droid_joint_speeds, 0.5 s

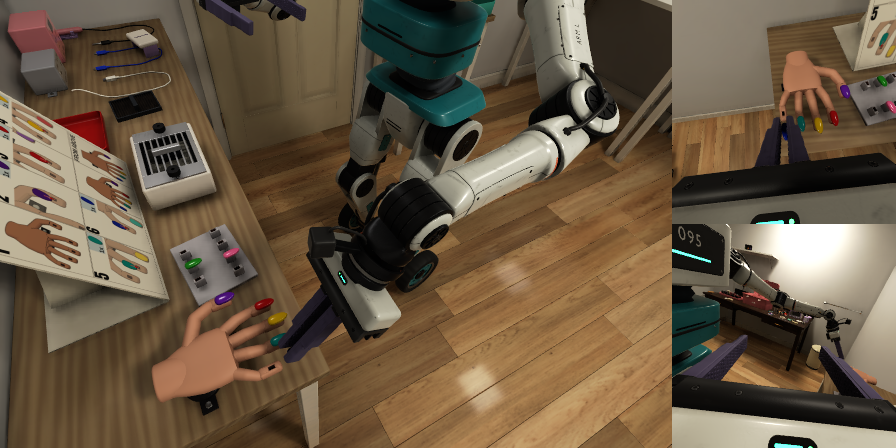R joints 29 33 -15 103 -59 84 -65, 394 -65 308, -20 97 -13, 97 21 9, 128. L joints 55 49 -48 62 -111 55 -7, 684 432 104, 58 -11 -81, -17 -99 1, 11. Torso joints 385. Base. Camera 758 604 598, -40 -49 -77, -80 60 3

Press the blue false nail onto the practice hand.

[0.00, 0.00, 0.00, 0.00, 0.00, 0.00, 0.00, 0.00, 0.16, -0.26, -0.03, -0.44, 0.00, -0.04, -0.21, 1.00, 0.000, 0.000, 0.000, 0.000]
